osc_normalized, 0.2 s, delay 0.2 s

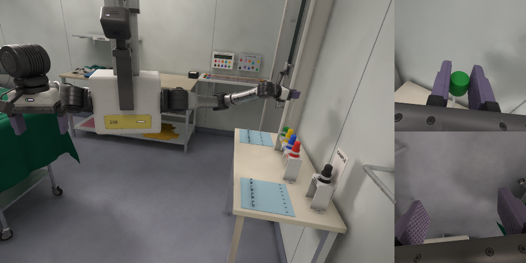R 485 -182 1184, 0 0 -100, 0 -100 0, 94. L 66 850 1167, 0 100 -9, 100 0 0, 26. Base. Camera 1099 101 1464, -88 20 -43, 19 98 7

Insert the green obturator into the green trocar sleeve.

[0.000, 0.000, 0.000, 0.000, 0.000, 0.000, -1.00, 0.001, 0.001, -0.099, 0.000, 0.000, 0.000, 1.00, 0.000, 0.000, 0.000]
